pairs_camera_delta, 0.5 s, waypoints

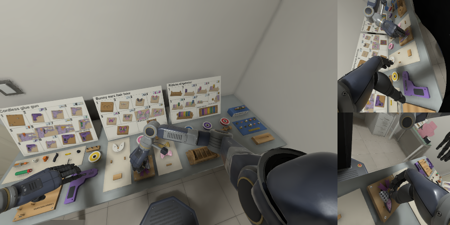R -139 287 602, 0 69 73, -67 54 -51, 4, tips 14 37 124, 23 56 125, 6 57 125, -10 41 58, -22 41 52. L -414 282 434, -24 50 84, -75 45 -48, 96, tips 15 12 123, 21 -106 124, 4 -106 125, -13 -107 122, -28 -104 102. Base. Camera 688, 0 -69 -73

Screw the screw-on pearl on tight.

R: position x=+1 y=+2 z=+0 rotation rx=+0.5 ry=+42.3 rz=+44.6 grip=-4 thumb thumb_x=+3 thumb_y=+11 thumb_z=-4 index index_x=-1 index_y=-5 index_z=-2 middle middle_x=+0 middle_y=-6 middle_z=-3 ring ring_x=+0 ring_y=+1 ring_z=-2 little little_x=+0 little_y=+1 little_z=-1 | L: rotation rx=+0.0 ry=+0.0 rz=+0.0 thumb thumb_x=+0 thumb_y=+0 thumb_z=+0 | base forward=+0 left=+0 turn_left=+0.0
